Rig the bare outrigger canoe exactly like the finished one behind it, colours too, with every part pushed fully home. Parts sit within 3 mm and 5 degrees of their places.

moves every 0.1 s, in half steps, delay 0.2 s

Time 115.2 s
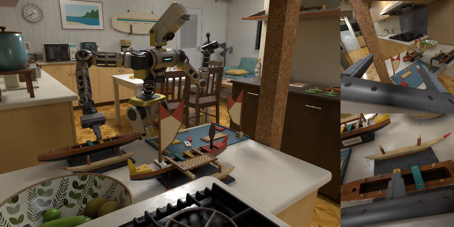C517 R420609514545561434417500444000e381525599 L571514674501506400408538501110e560581738

R495532504
R499510502505502503500
R502488496502502501500
R504484493501500498500
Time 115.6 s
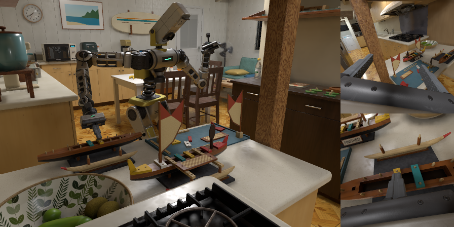C517 R420609514545561434417500444000e381526599 L572514674501506400408538501110e560581738

R504486497
hold
hold
R495488504500500500518
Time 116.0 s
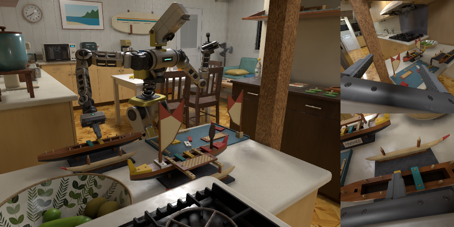C517 R420607514545561434417500444000e381524600 L571514674501507400408538501110e560581738

R493472508
R497456510
R506448506
R523448496500506500500
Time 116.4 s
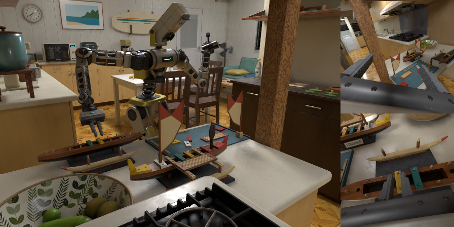C517 R420604515545561434417500444018e381521601 L571514674501507400408538501110e560581738

R542454486500514500500
R562464479500524500500
R573474476500532500500e486578508
R574484477500536500500
